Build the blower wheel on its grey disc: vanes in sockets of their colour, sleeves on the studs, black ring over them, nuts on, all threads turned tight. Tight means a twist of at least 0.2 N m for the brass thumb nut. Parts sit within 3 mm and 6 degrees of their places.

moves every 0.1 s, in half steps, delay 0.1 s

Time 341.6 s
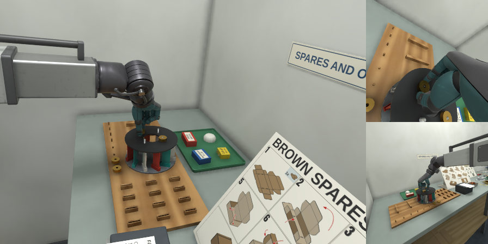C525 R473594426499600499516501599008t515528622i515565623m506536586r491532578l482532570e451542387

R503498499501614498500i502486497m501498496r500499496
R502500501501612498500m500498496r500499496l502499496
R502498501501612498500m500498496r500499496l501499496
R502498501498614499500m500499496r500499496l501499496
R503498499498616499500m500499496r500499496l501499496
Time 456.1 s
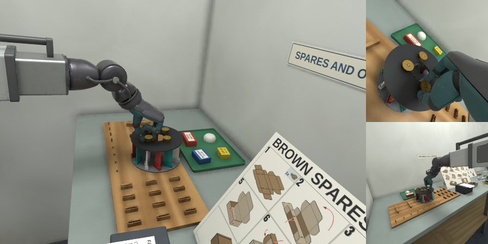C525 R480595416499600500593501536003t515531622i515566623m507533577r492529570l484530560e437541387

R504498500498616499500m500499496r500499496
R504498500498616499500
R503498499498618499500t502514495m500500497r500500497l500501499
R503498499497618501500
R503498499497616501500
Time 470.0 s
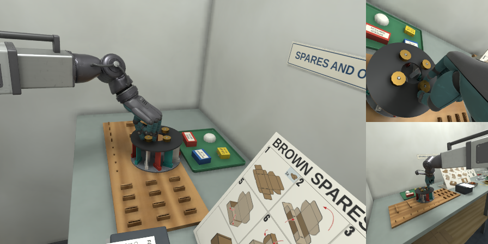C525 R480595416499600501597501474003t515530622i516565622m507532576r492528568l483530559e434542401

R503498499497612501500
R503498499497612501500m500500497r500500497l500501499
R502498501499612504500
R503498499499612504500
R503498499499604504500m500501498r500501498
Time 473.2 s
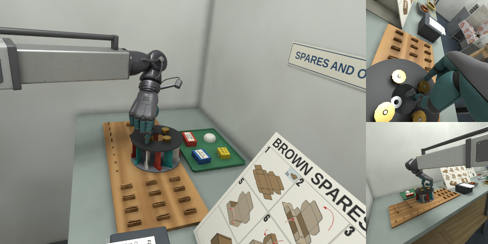C525 R480594416499600500492500400015t515523622i515571623m506535584r492530575l483530566e460542428

Rm500501501r500501501l500502504
hold
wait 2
R503490499501496503500l500500501
R503478499500490504500
R503480499501478509500
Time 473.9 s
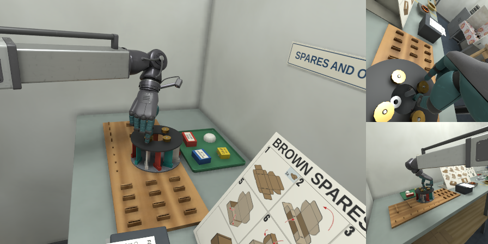C525 R480593416498600500494500400016t515523622i515572623m506536586r492532578l482532570e460541428

R502492501499468513500
R504498501498464516500
R504500500498464516500
R504498500498464516500
R503498499496464516500
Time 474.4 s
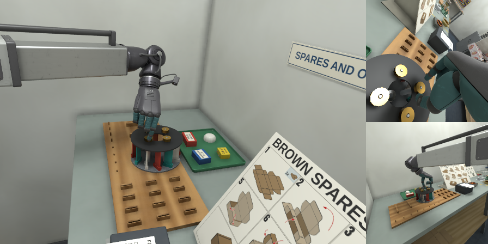C525 R480591416485599497522500403016t515523622i515572623m506536586r492532578l482532570e459539428

R504498501494464515500
R504500501495464513500
R504500501495464513500
R501500503492464514500
R501500503490464513500
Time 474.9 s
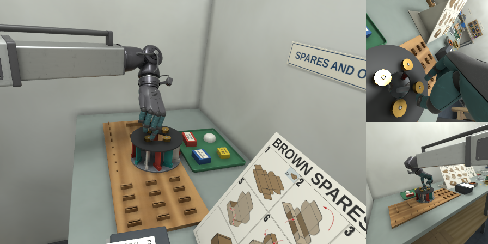C525 R481591416475596485553501415016t515523622i515572623m506536586r492532578l482532570e457539428

R501500503491464512500
R502500501489464511500
R502500501489464511500
R501500503487464510500
R501500503487464510500
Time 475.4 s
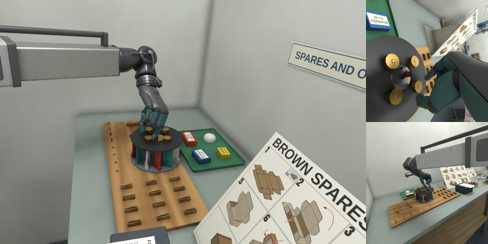C525 R481590416473591468577501437016t515523622i515572623m506536586r492532578l482532570e453541430

R499500502486466507500
R499500502486464507500
R499500502486464507500
R499500502485464505500
R499500504485464505500
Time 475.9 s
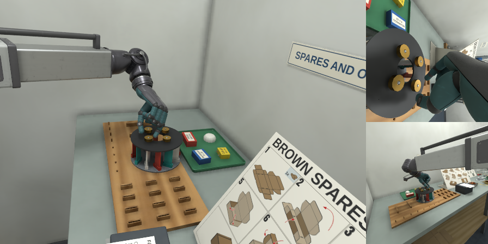C525 R480590416479584450592501462016t515523622i515572623m506536586r492532578l482532570e447543431

R499502504486464503500
R499502502486464503500
R497500501484464502500
R497500501485464500500
R497502501486464499500
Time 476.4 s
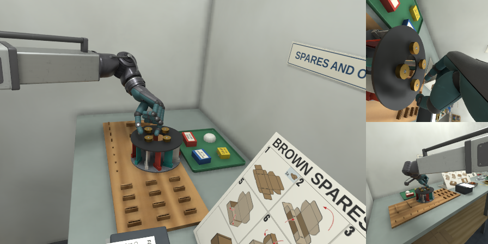C525 R480590417497575434600501497016t515523622i515572623m506536586r492532578l482532570e438546430

R497502501484464498500
R496502500484464498500
R496502500484464496500
R496502499487464495500
R496502499485464494500
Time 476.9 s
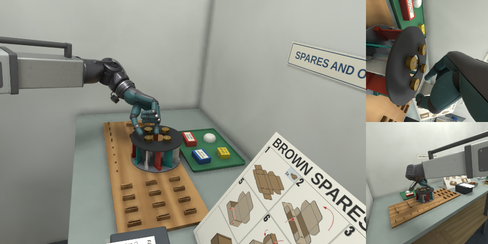C525 R480590417522564426596501529016t515523622i515572623m506536586r492532578l482532570e428550425

R498502499485464494500
R496504499486466492500
R496504499488468493500
R498504499493480495500
R501502498498492499500
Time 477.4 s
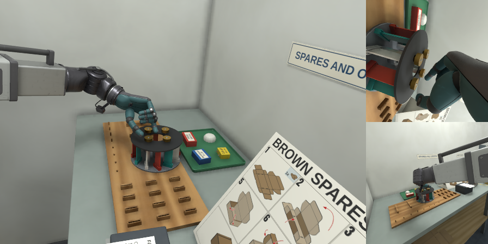C525 R480590417548553430582501557016t515523622i515572623m506536586r492532578l482532570e419554417

hold
hold
R503512497500498500500
R506522496500496500500
R505524498500496500500
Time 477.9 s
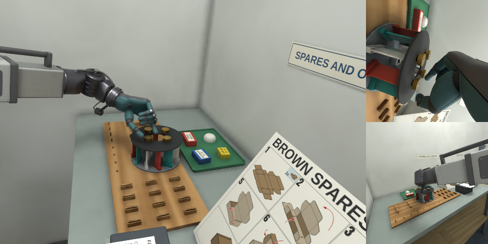C525 R480592417549553431581501558016t515523622i515572623m506536586r492532578l482532570e418556416

R503522499
hold
hold
hold
Rt500504500
Rt500505500i500498500
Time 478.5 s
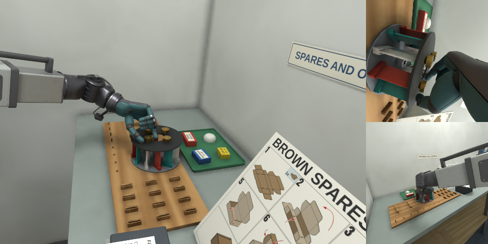C525 R480595416550553431580501560016t515523622i515572623m506536586r492532578l482532570e418559415

Rt500505500
Rt500504500
Rt500499500
Rt500499500
R503502499
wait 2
